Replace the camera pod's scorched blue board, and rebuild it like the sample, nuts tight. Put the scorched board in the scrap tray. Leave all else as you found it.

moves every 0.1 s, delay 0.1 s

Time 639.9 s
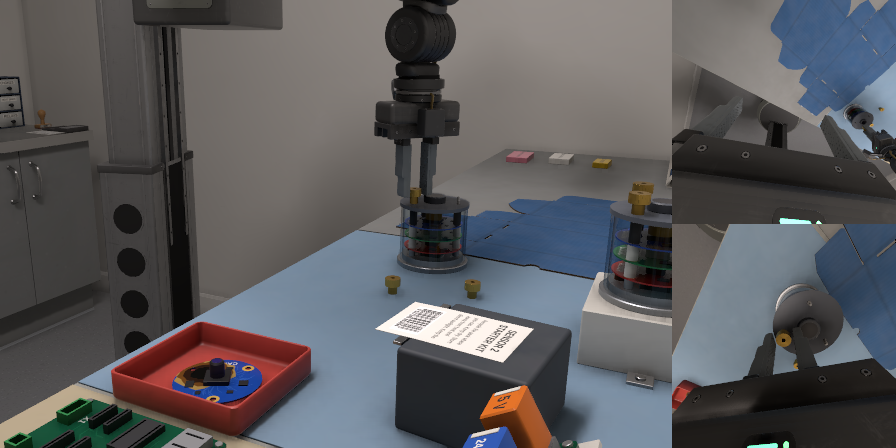C516 R529554481500600500591500542026e494448446 L590477583500600500482500402110e540404622

hold
hold
R500500501
hold
R500500501500502500495
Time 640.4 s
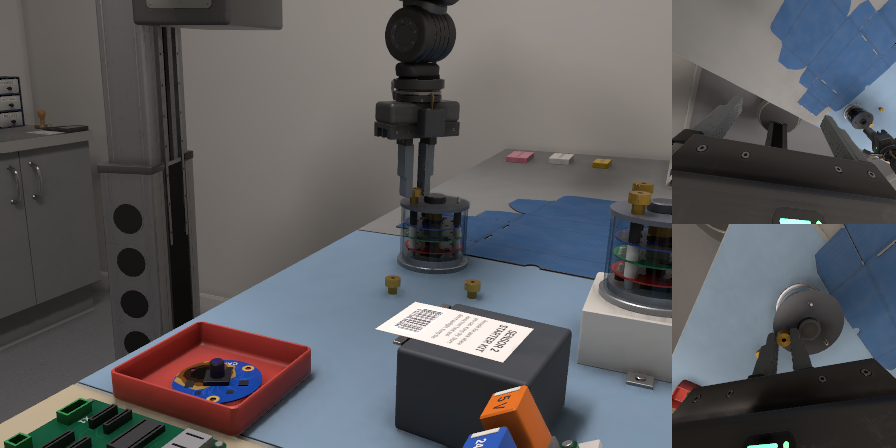C516 R529554480500600500591500542018e494448446 L590477583500600500482500402110e540404622

R500500501500512500500
R500500501500525500500
R500500500500541500500
R500500500500553500500
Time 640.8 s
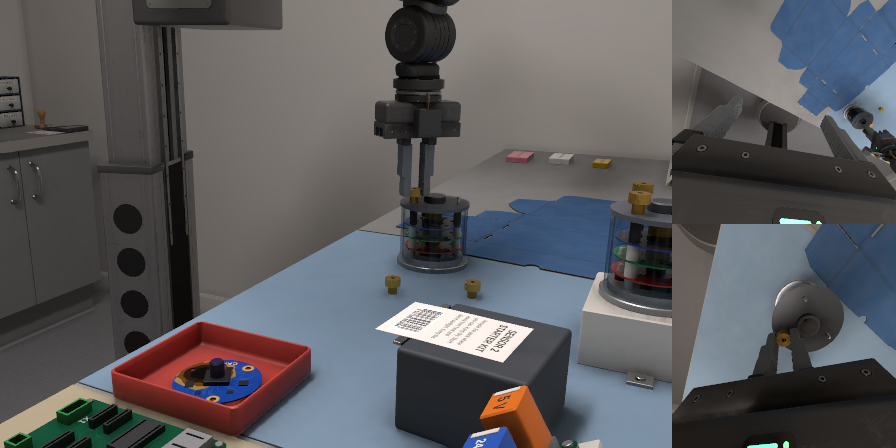C516 R529554481500600500598500520018e494449446 L590477583500600500482500402110e540404622

R500500500500560500500
R500500500500562500500
R500500500500563500500e497504498
R500500500500563500500
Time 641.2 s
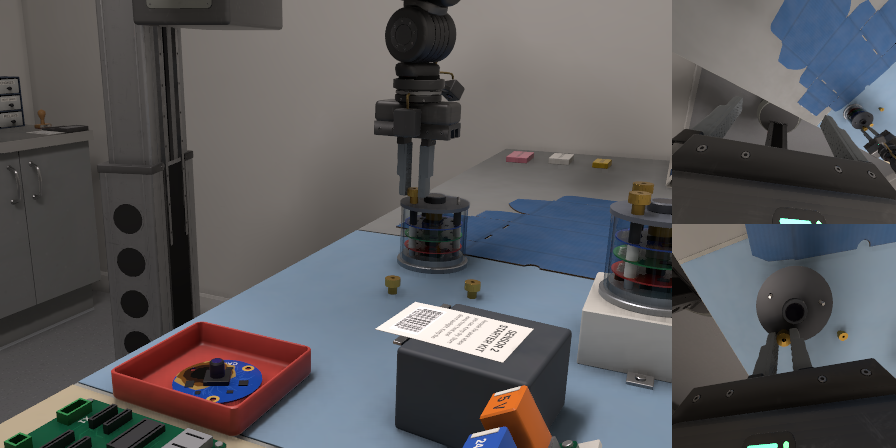C516 R529554481500600500580500440018e492452445 L590477583500600500482500402110e540404622

R500500500500563500500
R500500500500562500500
R501500500500562500500
R501500500500562500500e498505499
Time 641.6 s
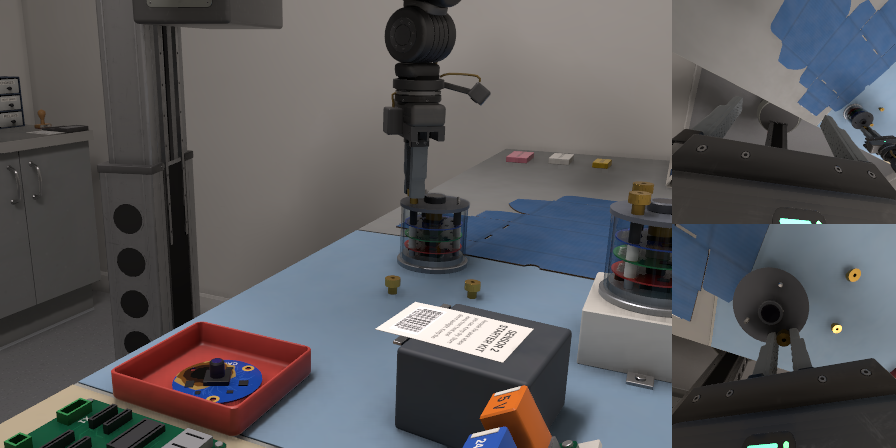C516 R529554481500600500504500400018e491455444 L590477583500600500482500402110e540404622

R500500500500562500500
R500500500500562500500
R500500500500563500500
R500500500500563500500e499504500
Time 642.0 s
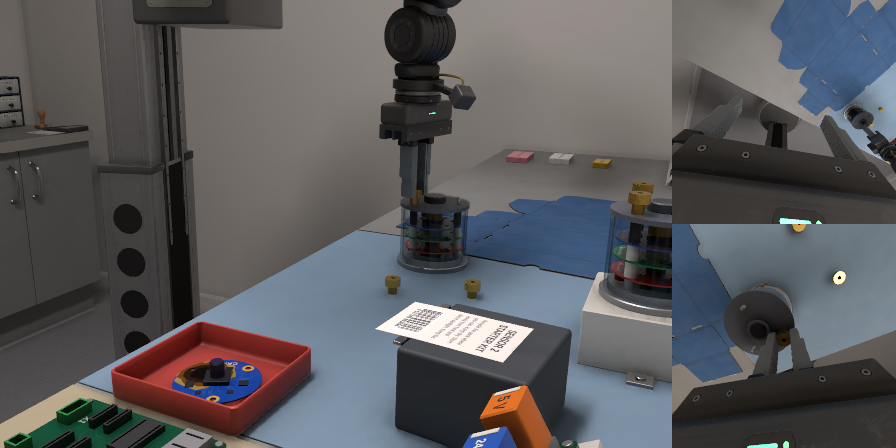C516 R529554481500600500426500433018e489457443 L590477583500600500482500402110e540404622

R500500500500563500500
R500500500500562501500
R500500500500562501500
R500500500500562500500
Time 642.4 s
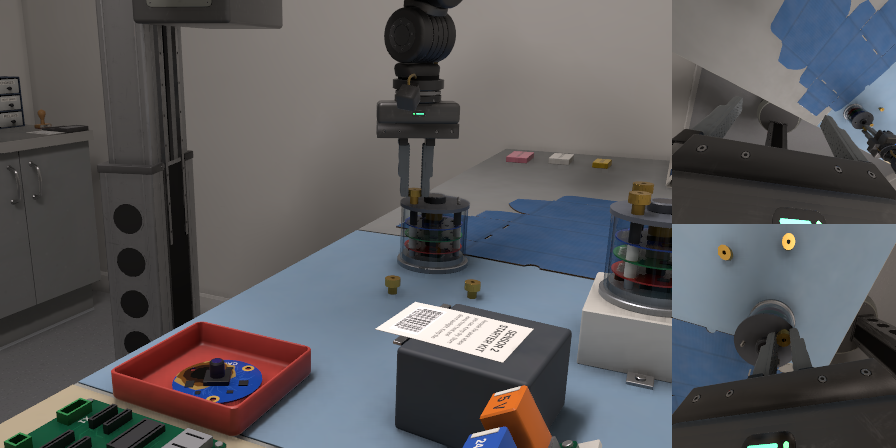C516 R529554481500600500401500515018e489460443 L590477583500600500482500402110e540404622

R500500500500562500500e499504500
R500500501500563500500
R500500501500562500500e503495501
R500500501500562500500
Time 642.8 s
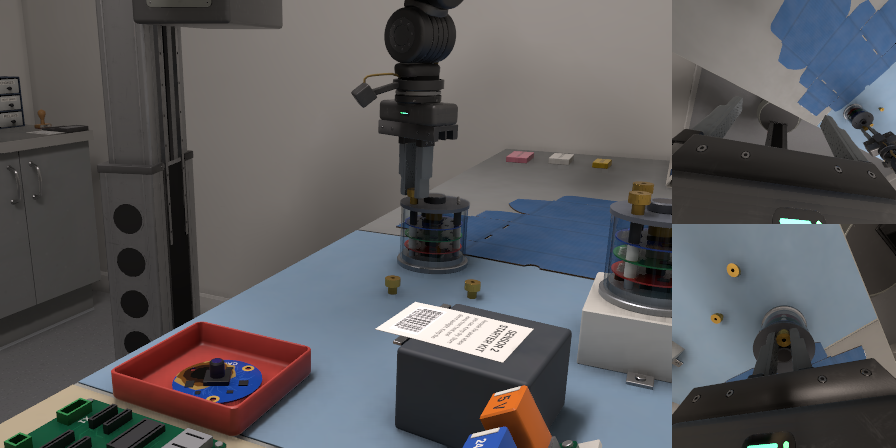C516 R529554481500600500449500586018e488462443 L590477583500600500482500402110e540404622

R500500500500562500500
R500500500500558500500
R500500500500538500500
Re500499500
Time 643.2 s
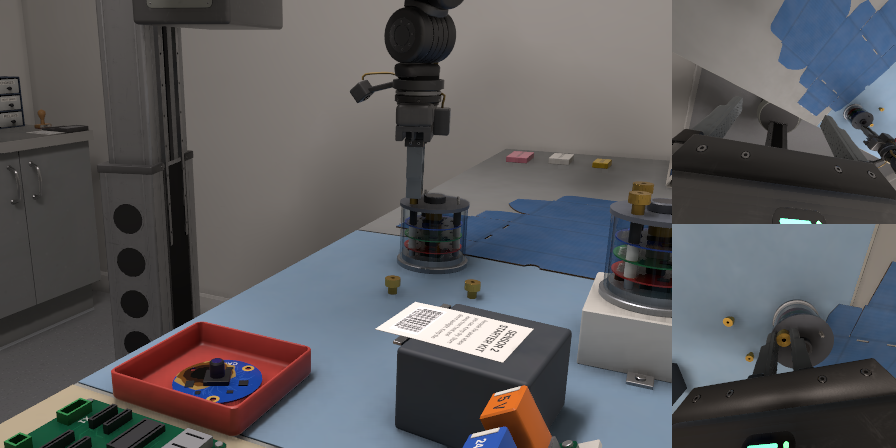C516 R529554481500600500529500596018e488463443 L590477583500600500482500402110e540404622

hold
R500500500500500500500
R500500500500499500510
R500498500500494500508
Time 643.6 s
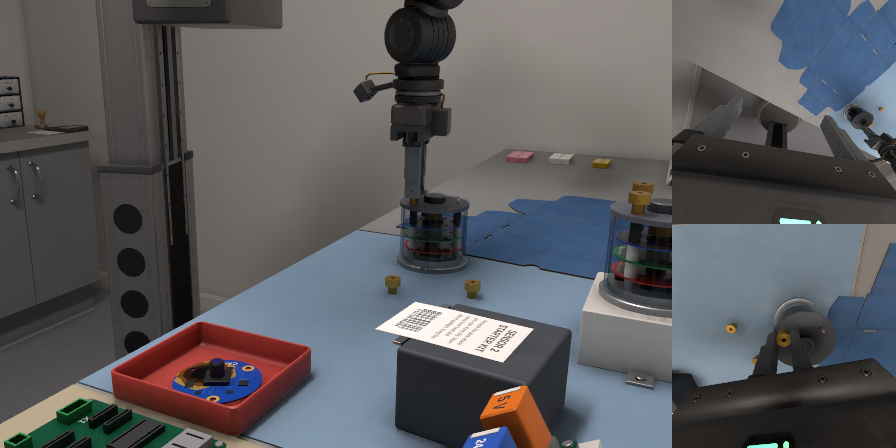C516 R529554481500600500534500594018e488462443 L590477583500600500482500402110e540404622

R500497500500486500500
R500497501500467500500
R499499501500448500500
R499500501500438500500e503493501
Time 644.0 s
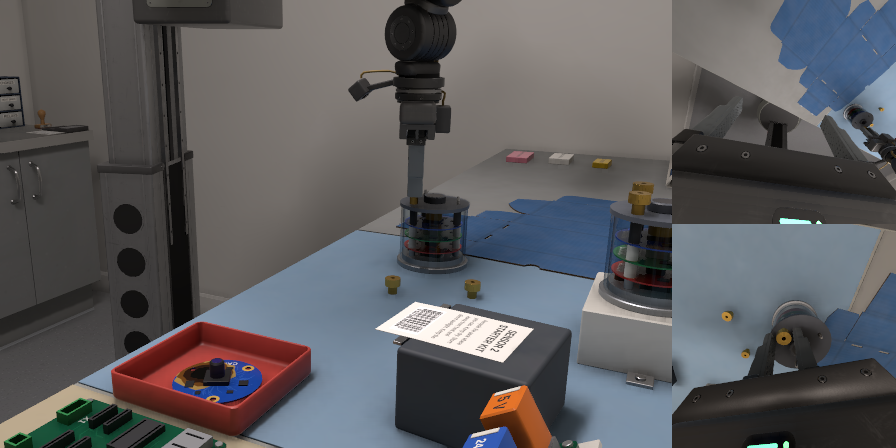C516 R529554481500600500502500600026e488462443 L590477583500600500482500402110e540404622

R500500500500437500500
R501499500500436500500
R500500500500437500500
R500500500500437500500e503493501
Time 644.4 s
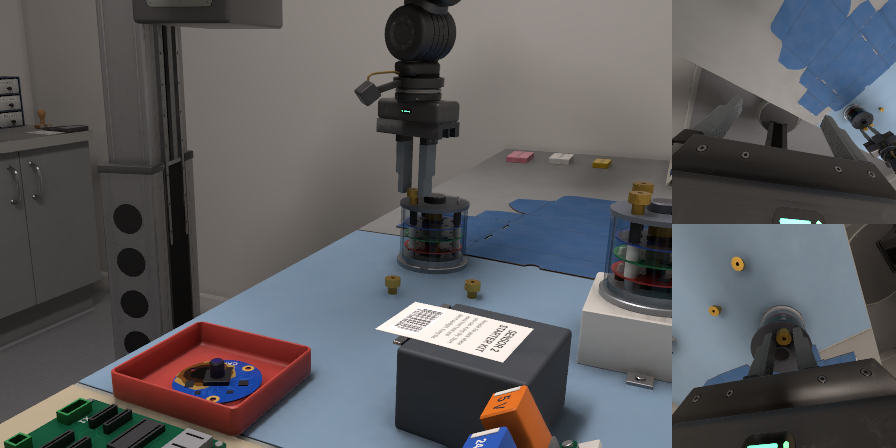C516 R529554481500600500423500564026e489459443 L590477583500600500482500402110e540404623

R500500500500437500500
R500499500500436500500
R500499500500437500500e501492500
R499500500500436500500
